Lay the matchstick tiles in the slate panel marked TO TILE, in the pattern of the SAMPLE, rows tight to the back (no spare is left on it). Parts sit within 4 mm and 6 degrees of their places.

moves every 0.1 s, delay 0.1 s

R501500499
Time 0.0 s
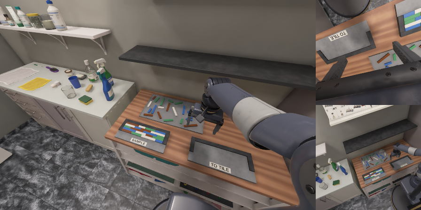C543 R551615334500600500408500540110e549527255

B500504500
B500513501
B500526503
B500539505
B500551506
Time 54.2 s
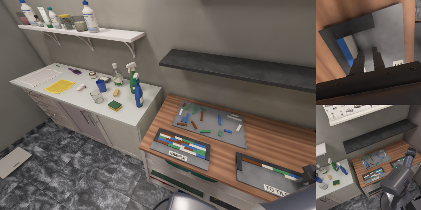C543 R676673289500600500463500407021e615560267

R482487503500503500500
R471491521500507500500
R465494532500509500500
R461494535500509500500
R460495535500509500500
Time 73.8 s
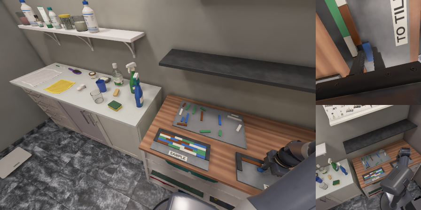C543 R642671306500600501462501408022e598548275

R489501476499501500500
R494507486
R501508501500500500500
R506505512
R507501514
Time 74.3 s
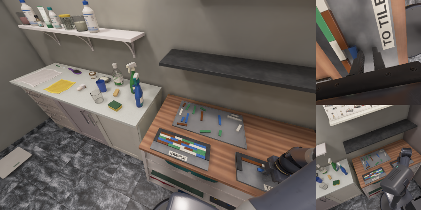C543 R640673300500600501461501408022e597546272

hold
hold
R500499500
hold
R498496497
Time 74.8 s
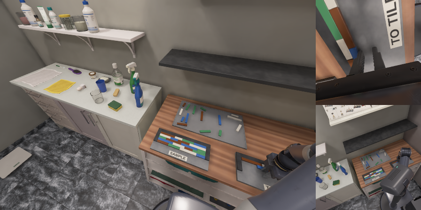C543 R641673303500600501461501408022e598548274

R496491490
R489489497500497499500
R480490516500491499500
R471492534499487498500
R468494541499485498500
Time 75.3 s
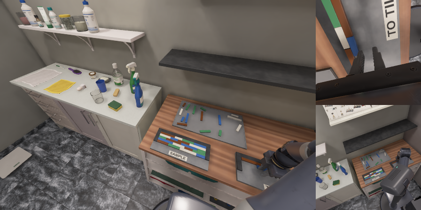C543 R635669306501600501469501405022e593545273

R466495542499483498500
R467495541500483498500
R467495542500484498500
R466496543500484498500
R466497543501483498500
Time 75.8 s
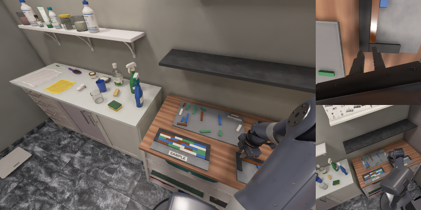C543 R617666329506600500499500400022e582544284

R467497542501484498500
R466497543501484498500
R467497541501484499500
R467498541501483499500
R467498542501484498500
